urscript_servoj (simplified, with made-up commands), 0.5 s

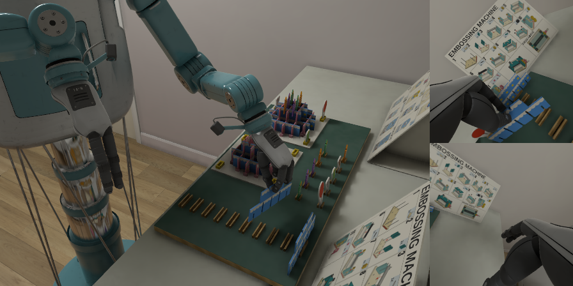R joints 93 12 -93 101 -127 87 -89, 473 19 329, 0 0 -100, 100 0 0, 96, tips 15 -12 123, 21 106 124, 4 106 125. L joints 11 25 -1 100 11 -72 23, 483 369 134, 2 0 -100, -95 -30 -1, 0, tips 15 -40 124, 16 -53 125, 6 -44 68. Torso joints 457. Base. Camera 1008 -53 710, -73 38 -56, 48 88 -3
right: servoj([1.6167, 0.2054, -1.6203, 1.7588, -2.2186, 1.5210, -1.5551])
right: rq_move(0)
right: set_thumb([0.015, -0.012, 0.123])
right: set_index([0.021, 0.106, 0.124])
right: set_middle([0.004, 0.106, 0.125])
left: servoj([0.1856, 0.4309, -0.0214, 1.7481, 0.1997, -1.2570, 0.4040])
left: rq_move(255)
left: set_thumb([0.015, -0.040, 0.124])
left: set_index([0.016, -0.053, 0.125])
left: set_middle([0.006, -0.044, 0.068])
set_torso([0.457])
set_base([0.000, 0.000, 0.0000])

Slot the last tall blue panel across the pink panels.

right: servoj([1.6140, 0.2057, -1.6226, 1.7582, -2.2215, 1.5191, -1.5544])
left: servoj([-0.2815, 0.8072, 0.3127, 1.9149, 1.0300, -1.0522, -0.2575])
left: set_thumb([0.016, -0.046, 0.122])
left: set_index([0.017, -0.047, 0.123])
left: set_middle([0.006, -0.044, 0.063])
set_torso([0.458])
